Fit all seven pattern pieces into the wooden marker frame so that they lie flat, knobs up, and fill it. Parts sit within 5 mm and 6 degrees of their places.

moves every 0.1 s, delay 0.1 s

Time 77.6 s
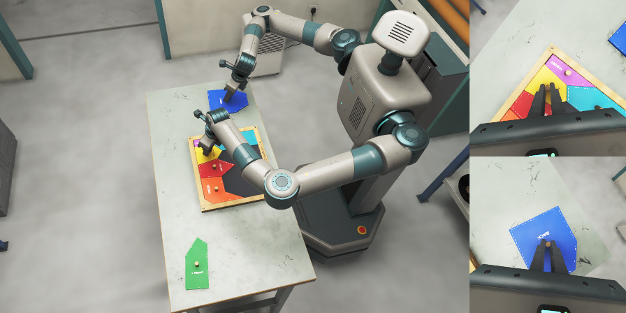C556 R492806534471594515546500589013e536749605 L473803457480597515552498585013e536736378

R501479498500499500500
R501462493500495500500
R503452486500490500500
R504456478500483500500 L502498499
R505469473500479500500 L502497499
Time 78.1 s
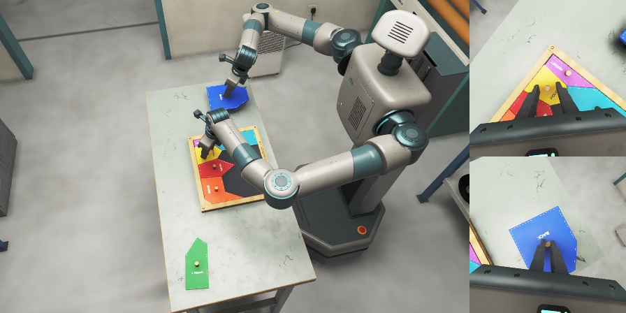C556 R492795531470594513540500592013e534745604 L472803457480597514551498586044e536736379

R505483470500476500500 L501488499
R505492468500475500500 L501477497
R506496467500474500500e491498491 L500466484500501500500
R506498467500474501500 L500462467501503501500
R507498467500474501500 L499470450501504502500
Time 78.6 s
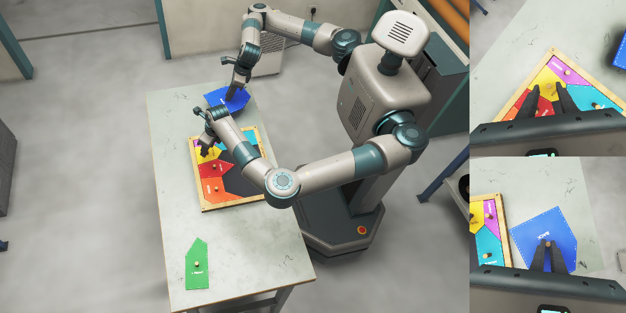C556 R494789519468595502507500600013e530742600 L472796455480597514552498585044e536733377

R507498466500474500500 L499482439501504502500
R507498467500474500500 L499493432501504502500
R506499468500474500500 L499497430501504502500
R507499468500474500500 L499499429501505502500
R507499468500474500500 L498499429501505502500
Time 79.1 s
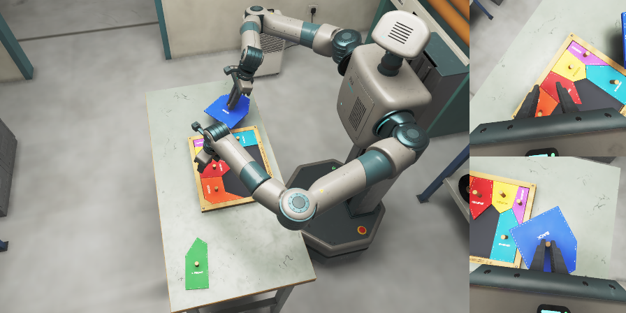C556 R496789506469594491471500596013e526743595 L471791430478596517557498582044e545731360

R507498468499474500500 L498499429501505502500
R507498468499474500500 L498499428501504502500
R508498468499474500500 L499499428501504502500
R508498468500474500500 L499499429501504502500e526502471
R508498468500474501500 L499499429501504502500e525501474
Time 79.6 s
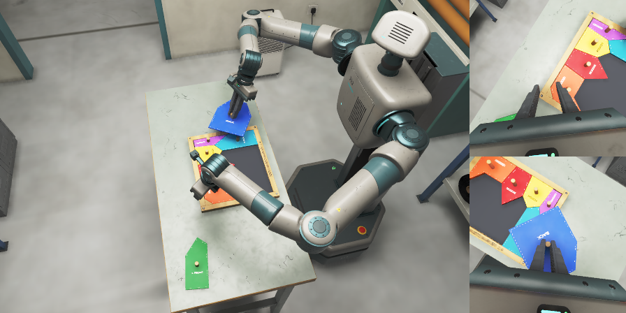C556 R498789493474595480438500579013e523744590 L470791402477595521562498578044e557732343

R508498469500474501500 L498499429500504502500e524499477
R508499469500474500500e489500482 L499499429500504502500e521502480
R508499469500474500500 L499499430501505503500e518502483
R508498469500474500500 L499499430501505503500e516504486
R508498469499474500500 L498499430501504502500
